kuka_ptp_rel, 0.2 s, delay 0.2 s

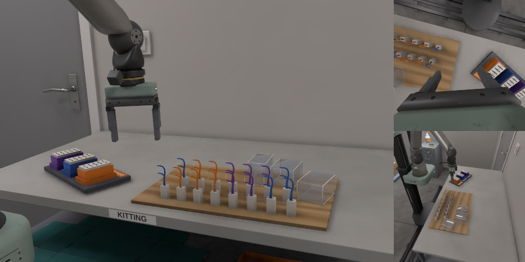R joints 20 11 1 123 -2 45 144, 414 -130 141, 1 -2 -100, -32 95 -2, 90. Torso joints 520. Base. Camera -343 -639 359, 88 41 -23, 41 -91 -5

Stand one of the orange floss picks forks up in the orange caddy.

PTP_REL {A1 2.93, A2 1.88, A3 -2.75, A4 -2.11, A5 1.05, A6 0.12, A7 -0.94}
